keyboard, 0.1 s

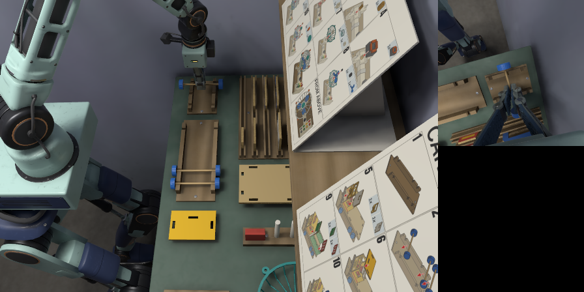R -122 960 901, -1 100 9, 4 -9 100, 3. Base. Camera 1024, -6 82 57, 100 7 0

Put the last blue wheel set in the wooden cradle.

> a1 r2 s25 k1 x3
